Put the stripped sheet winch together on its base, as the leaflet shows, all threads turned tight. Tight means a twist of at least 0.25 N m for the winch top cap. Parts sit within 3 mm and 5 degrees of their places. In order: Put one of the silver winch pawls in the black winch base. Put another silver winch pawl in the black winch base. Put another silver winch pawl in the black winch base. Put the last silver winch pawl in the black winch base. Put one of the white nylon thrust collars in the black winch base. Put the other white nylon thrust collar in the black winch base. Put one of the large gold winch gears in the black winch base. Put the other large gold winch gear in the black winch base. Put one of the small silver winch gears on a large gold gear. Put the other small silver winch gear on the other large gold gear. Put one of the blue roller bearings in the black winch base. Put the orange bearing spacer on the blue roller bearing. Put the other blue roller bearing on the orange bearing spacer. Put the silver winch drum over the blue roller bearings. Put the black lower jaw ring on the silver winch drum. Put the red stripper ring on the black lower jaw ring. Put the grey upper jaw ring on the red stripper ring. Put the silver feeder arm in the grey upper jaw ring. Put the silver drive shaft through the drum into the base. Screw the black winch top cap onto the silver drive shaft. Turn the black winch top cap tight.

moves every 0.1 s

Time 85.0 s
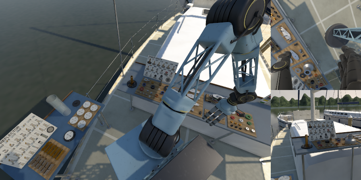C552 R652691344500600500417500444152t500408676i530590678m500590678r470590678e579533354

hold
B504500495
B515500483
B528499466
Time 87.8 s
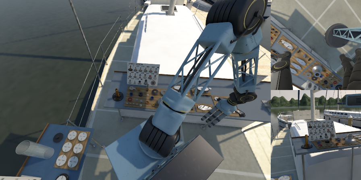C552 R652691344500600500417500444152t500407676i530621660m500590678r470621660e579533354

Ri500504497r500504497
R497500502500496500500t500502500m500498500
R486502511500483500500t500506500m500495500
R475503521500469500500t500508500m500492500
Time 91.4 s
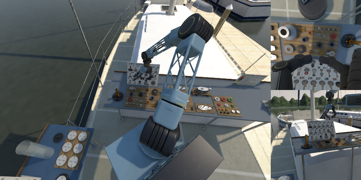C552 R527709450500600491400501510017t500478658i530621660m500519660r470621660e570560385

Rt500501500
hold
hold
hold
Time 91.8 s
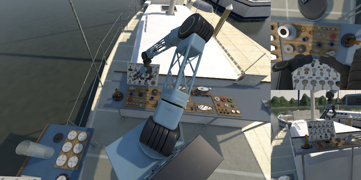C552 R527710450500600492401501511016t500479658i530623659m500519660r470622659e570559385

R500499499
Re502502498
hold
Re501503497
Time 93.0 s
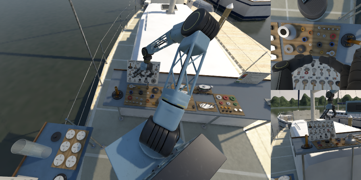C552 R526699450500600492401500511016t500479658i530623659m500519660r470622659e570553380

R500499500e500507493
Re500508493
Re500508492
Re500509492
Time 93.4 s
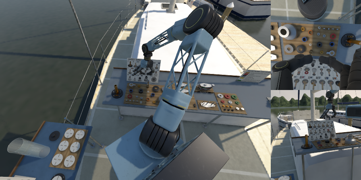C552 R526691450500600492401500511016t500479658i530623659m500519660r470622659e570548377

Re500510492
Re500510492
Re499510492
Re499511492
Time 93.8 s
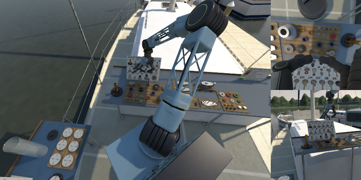C552 R526682450499600492401500511016t500479658i530623659m500519660r470622659e570544373

R501500500e499511491
Re499511491
Re499512492
Re499512492
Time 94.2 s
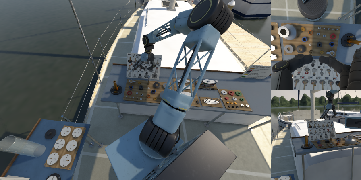C552 R527675450499600492401500511016t500479658i530623659m500519660r470622659e570541369

Re498512492
Re498512492
Re498512492
Re498513492
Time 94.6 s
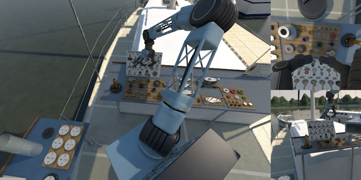C552 R527664450499600492401500511016t500479658i530623659m500519660r470622659e569536365

Re498514492
Re498514492
Re498514492
Re498514492
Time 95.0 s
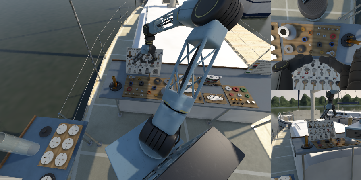C552 R526656450499600492401500511016t500479658i530623659m500519660r470622659e568533361

Re497514493
Re497514493
Re497514493
Re497514493
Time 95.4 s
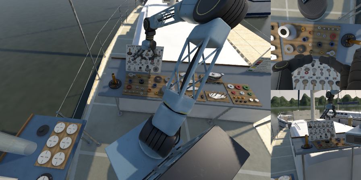C552 R526646450499600492401500511016t500479658i530623659m500519660r470622659e567529358

R500500500e497515494
Re497515494
Re497515494
Re497515494
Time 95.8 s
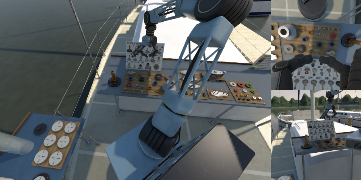C552 R527637450499600492401500511016t500479658i530623659m500519660r470622659e566526355

Re497516494
Re497516494
Re497516495
R500500500e497516495
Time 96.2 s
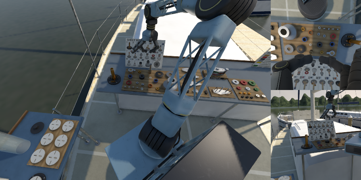C552 R527628450499600492401500511016t500479658i530623659m500519660r470622659e565524352

Re497516495
Re497516496
Re497515496
Re497513497
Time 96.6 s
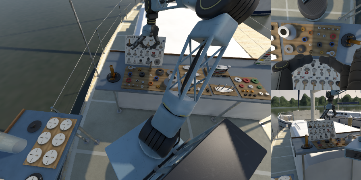C552 R526620450499600492401500510016t500479658i530623659m500519660r470622659e563522349

R500501500e498512498
Re498511498
Re498510498
Re498509498
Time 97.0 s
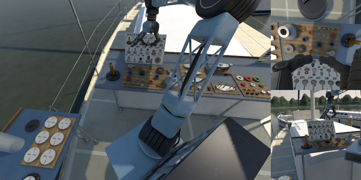C552 R526615450499600492401500510016t500479658i530623659m500519660r470622659e563522348

Re498508499
Re499508499
hold
Re499505500
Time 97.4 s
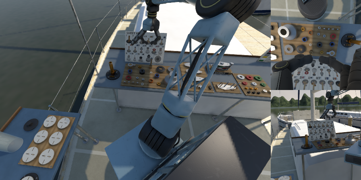C552 R526611450499600492401500511016t500479658i530623659m500519660r470622659e562521347

hold
R500501499e499505500
hold
hold
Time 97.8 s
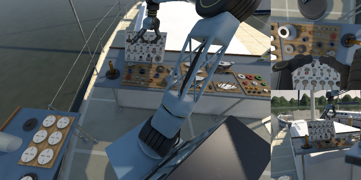C552 R526609450499600492401500511016t500479658i530623659m500519660r470623659e562521347

hold
hold
R496508495
R492516489501500500500
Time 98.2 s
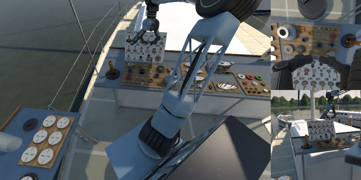C552 R525612448499600492401500510016t500479658i530623659m500519660r470623659e562520346

R489527484503500500500
R486537480504500500500
R484547478506500500500
R483551477508500500500
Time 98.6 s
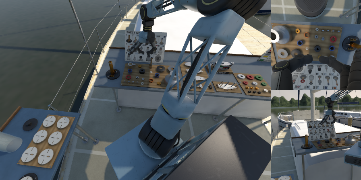C552 R520626441500600497401500511016t500479658i530623659m500519660r470623659e559517341

R483553475508499500500e496495490
R484554476508499501500
R484555477509500501500
R484554477509500501500
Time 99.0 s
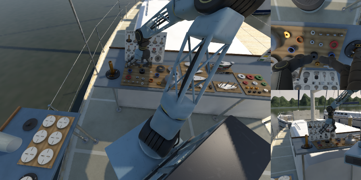C552 R513650431500600510401499511016t500479658i530623659m500519660r470623659e556515339

R484552478508499501500
R486549480507499501500
R488543483505500500500e482504516
R490536486504500500500e482505517
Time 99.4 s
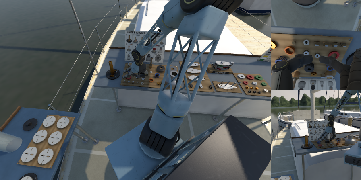C552 R507673423500598520401498510016t500479658i530623659m500519660r470623659e549516345

R494530491
R496523494502499500500
R498512497
R499503499
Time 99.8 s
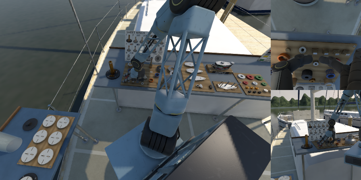C552 R506681420499597522400497509016t500479658i530623659m500519660r470623659e543518351

hold
hold
R500506501
R502512502500501501500
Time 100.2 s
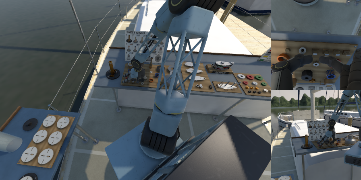C552 R505682421499597523400497509016t500479658i530623659m500519660r470623659e542518352

R501513502
R501509501500500500500
R500505500
R500503500
